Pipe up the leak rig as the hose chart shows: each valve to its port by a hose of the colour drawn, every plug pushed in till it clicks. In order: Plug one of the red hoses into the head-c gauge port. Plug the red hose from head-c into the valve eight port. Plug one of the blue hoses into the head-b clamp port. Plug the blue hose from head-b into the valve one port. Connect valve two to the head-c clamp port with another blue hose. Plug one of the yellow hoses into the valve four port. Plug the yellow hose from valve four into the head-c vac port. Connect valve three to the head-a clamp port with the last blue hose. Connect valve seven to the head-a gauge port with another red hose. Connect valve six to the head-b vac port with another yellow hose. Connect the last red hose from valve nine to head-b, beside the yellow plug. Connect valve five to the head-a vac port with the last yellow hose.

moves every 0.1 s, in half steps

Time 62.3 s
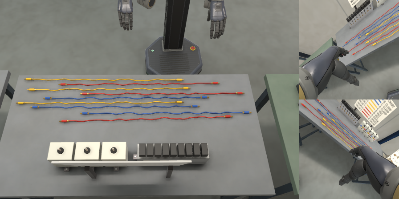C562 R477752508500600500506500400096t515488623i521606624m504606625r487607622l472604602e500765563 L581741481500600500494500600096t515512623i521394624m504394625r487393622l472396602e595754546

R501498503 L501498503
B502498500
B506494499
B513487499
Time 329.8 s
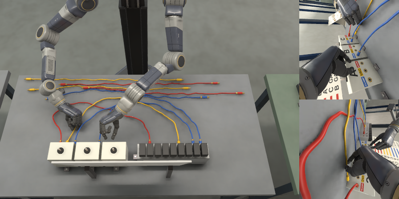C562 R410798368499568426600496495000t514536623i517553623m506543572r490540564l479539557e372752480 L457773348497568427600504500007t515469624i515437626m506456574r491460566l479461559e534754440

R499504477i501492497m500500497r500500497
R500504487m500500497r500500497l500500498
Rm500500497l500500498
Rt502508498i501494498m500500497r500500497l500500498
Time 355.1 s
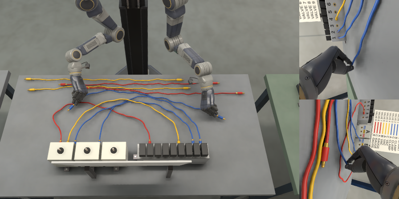C562 R409793402455566439579496438000t514539626i516555627m506545564r490543557l479541552e453777507 L586792383563566458553503585000t515464626i518447626m506455564r490458557l478458551e538781493

R570490473498464499500 L520492454498536499500t502480493i503517493r500499499
R557490475498464499500 L509492465498538499500t501478492i502519492
R550488477497464501500 L498494474498538499500
R546488475497464501500 L491494482498538499500t502480493i503517493
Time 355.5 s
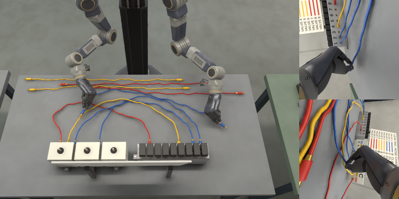C562 R423790396473565429592497461000t514539626i516555627m506545564r490543557l479541552e442780506 L587791375549565442575504567000t515462625i516446626m506455563r490457556l478458551e547779485

R542488474498464499500 L485496487500538500500t502482494i503517494
R540490473498464499500 L480496489500538500500t501487496i502513496
R538490475498464499500 L476494490500536500500t501488496i502512496m500500501
R538488475498464499500 L471494492500536500500t501488496r500500501l500500501
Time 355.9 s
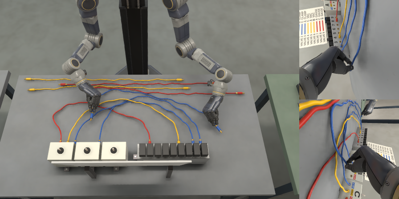C562 R433788389493564424599497487000t514539626i516555627m506545564r490543557l479541552e423781500 L582790372531565430590503543000t515463626i516447626m506455563r490457556l478458551e554776480

R539490471496466499500t501514496 L466492495498538499500
R540492469496466499500i502484495e412480448 L463488496498538499500m500500501r500501501
R540494467498466499500t502516495i503483494m500500499e419472439 L459482497497536501500
R543498466500466500500t502517494i503481493r500500499 L452476499496536501500
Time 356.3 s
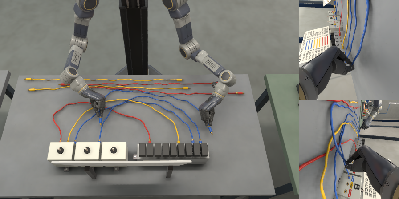C562 R443787382513563424599496513000t514540626i516557627m506545564r490543557l479541552e405777489 L573787370511563423598504517000t515464626i516447626m506455564r490458557l478458552e558774475

R551502460501470498500t503518494i504479492 L442478497496536499500
R560506453501472498500t502520493i504477491r500501499l500501499 L432484494498536499500
R571506450500482500500t503521493i505475491 L426490488500528500500
R580502449 L422494482499516502500
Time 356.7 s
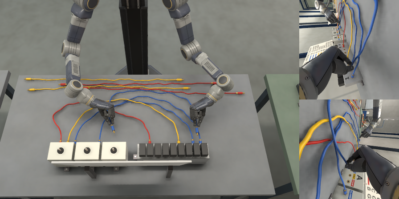C562 R457788371525564428595496530000t514541626i516556627m506545563r490543556l478542551e398770471 L557785368493562422600503494000t515464626i516447626m506455564r490458557l478458552e560771471

R578500450498508499500 L428498476499502502500
R568498453498518499500 L438502471500492500500
R549498461498520499500 L457508471500490500500
R528498472498514499500 L475514473502492501500t501486496i502511497
